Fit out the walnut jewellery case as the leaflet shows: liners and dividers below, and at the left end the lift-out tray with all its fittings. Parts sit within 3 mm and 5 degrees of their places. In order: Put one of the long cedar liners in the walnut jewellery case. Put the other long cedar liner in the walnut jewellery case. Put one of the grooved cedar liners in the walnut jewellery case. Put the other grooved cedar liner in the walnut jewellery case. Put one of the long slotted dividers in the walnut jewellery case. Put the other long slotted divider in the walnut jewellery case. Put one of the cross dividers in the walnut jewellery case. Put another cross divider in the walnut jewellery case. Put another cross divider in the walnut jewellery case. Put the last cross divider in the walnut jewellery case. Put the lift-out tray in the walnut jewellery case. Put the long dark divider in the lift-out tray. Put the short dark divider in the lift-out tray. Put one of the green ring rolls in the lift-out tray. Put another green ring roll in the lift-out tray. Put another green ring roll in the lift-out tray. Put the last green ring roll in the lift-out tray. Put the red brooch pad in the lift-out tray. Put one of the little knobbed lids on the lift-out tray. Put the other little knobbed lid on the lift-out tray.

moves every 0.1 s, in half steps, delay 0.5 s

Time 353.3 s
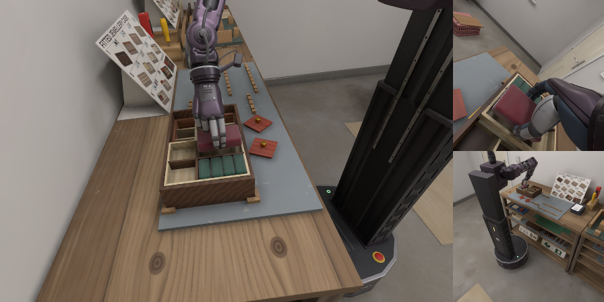C542 R489582358499600500509500400056t512505604i520574605m505575605r492535549l482534545e512494422

R501532501500504500500
R500528500
R501516499
hold
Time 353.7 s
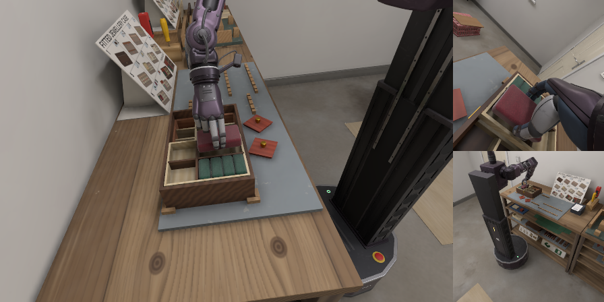C542 R489582358500600500509500400056t512505604i520574605m505575605r492535549l482534545e512494422

hold
Rt501507500
hold
Rt501504500i500498500m500498500
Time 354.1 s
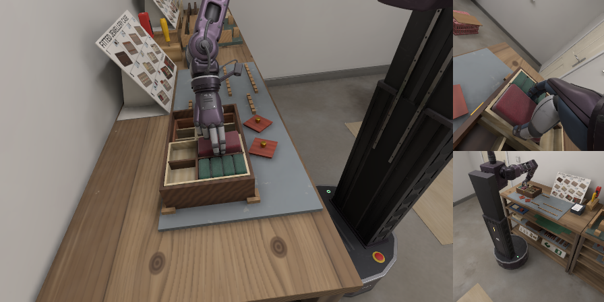C542 R489588358500600500507500400057t512505604i520574605m505575605r492535549l482534545e512500423

Rt499500500i500499500m500500501
Rt499498500i500502500m500502500
Rt499496500i500505500m500505500
hold
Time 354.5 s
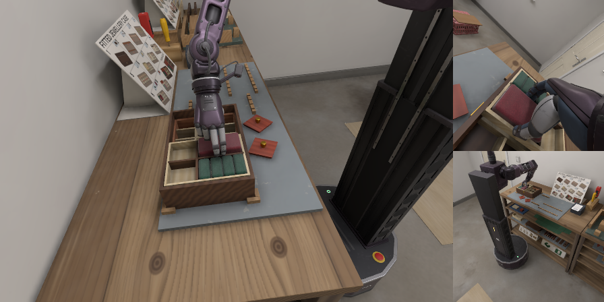C542 R489588358500600500508500400056t512505604i520574605m505575605r492535549l482534545e512500423

Ri500503500
hold
Ri500502500
hold
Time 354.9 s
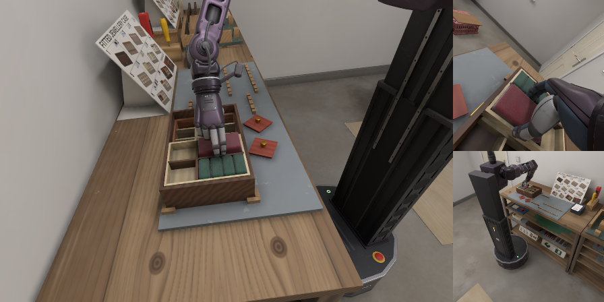C542 R489588358500600500508500400059t512504604i520575605m505575606r492535549l482534545e512500423

Rm500502500
Ri500502500
Ri500503499
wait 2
R508482500500510500500t501513500i500488500m500489500r500499506l500499505
R517466503500518500500i500486501m500488500
R522468509500526500500t501512500i500486500m500488499
R526484514500528500500t501510500i500489500m500488500r500500502
R528496512500530500500t500503500i500499500m500498500
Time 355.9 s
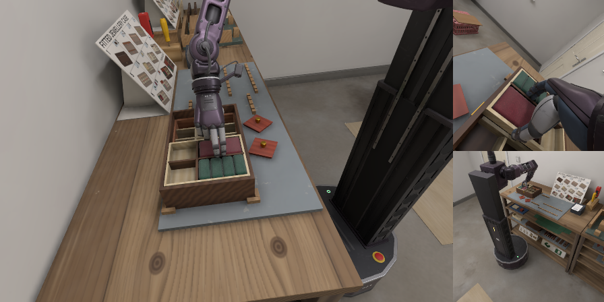C542 R489588358500600500508500400066t511501604i520579605m505579605r492535549l482534545e512500423

R528500510500530500500t500501500i500496500m500497500
R531500510500534500500t500503500m500496500e501478501
R545500519500550500500m500496500e499488517
R558502530501568501500m500497500e497506532
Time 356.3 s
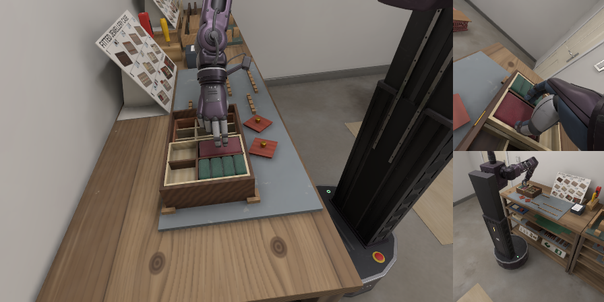C542 R492583360500600500495500400040t512513604i520565605m505567605r492534555l482533550e511493424

R568504535500578500500t500504499i500497499m500498499e497536544
R571504535501582499500t500500499i500500501m500499500
R570504534501582499500t500499500i500500501e503594547
R564510531501578501500i500501500e507608537
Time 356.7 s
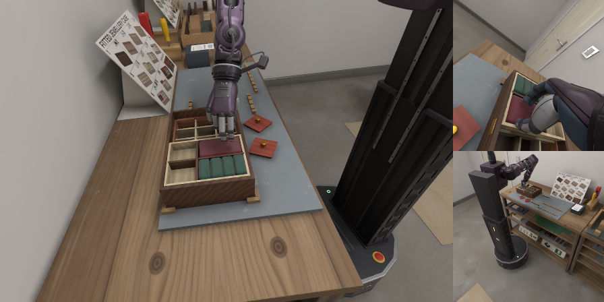C542 R497583362500600499473499404031t513517604i520560605m505561605r492534555l482533550e512488425

R549540526501562501500t500500501e514608512
R533566515501542501500e516588485
R518574505e516570482
R508564500500508500500e513550488
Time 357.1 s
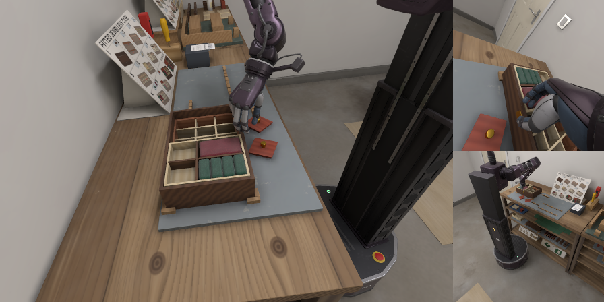C542 R510584369500600499429500430026t513520604i520559605m505559605r492534555l482533550e511492432

R501540499
hold
hold
hold
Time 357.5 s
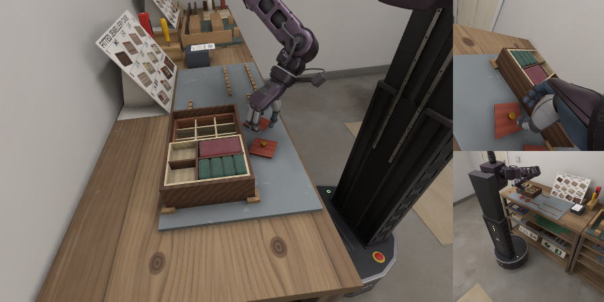C542 R519592373500600500408500461027t513520605i520559605m505559605r492534555l482533550e513512435

hold
hold
hold
R499518499
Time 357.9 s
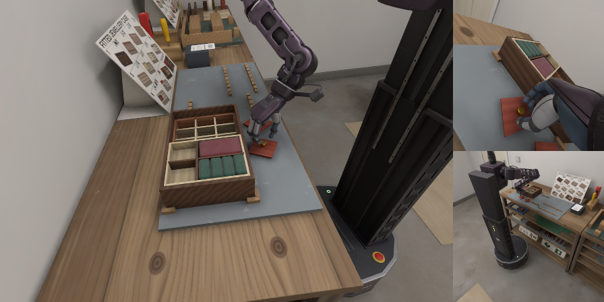C542 R519599374500600500407500463027t513520605i520559605m505559605r492534555l482533550e515518433

R496534496501500501500
R496532496
hold
R503502497
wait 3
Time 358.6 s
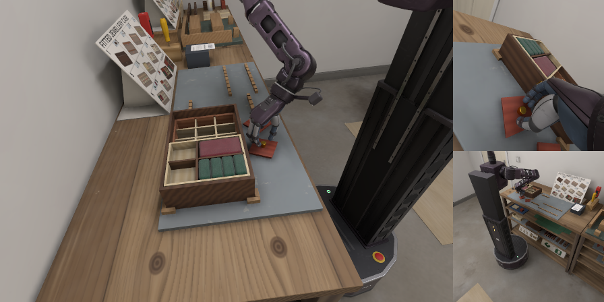C542 R518602373500600500407500462027t513520605i520559605m505559605r492534555l482533550e516521433

Rt500506500i500496501m500495500
hold
Ri500495500m500495500
Rt500505500i500493500m500495500
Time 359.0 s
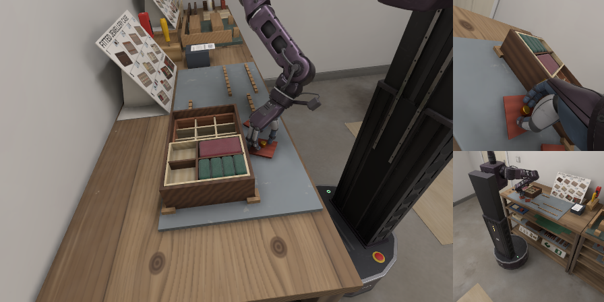C542 R518604373500600500407500462027t513520605i520559605m505559605r492534555l482533550e516522432

Rt500505500i500493500m500495500
Rt500505500i500494500m500495500
Rt500501499m500499499
Rt500506498i499496499m500498499
Rt501511496i499495498m500496498r500500497l501500498
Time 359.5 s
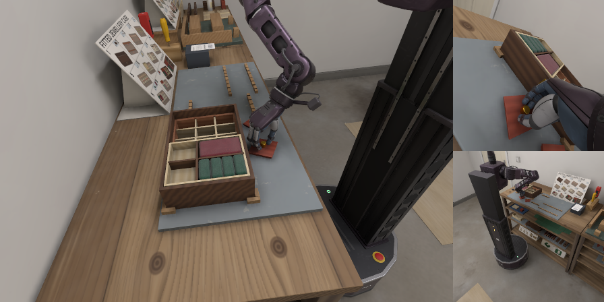C542 R518604373500600500407500462017t513525605i520555606m505554605r492534555l482533550e516522432

hold
R501496499i499495498m500495498
R501474499r500500498l501500498
R501446499i499494498r500500498e487460507
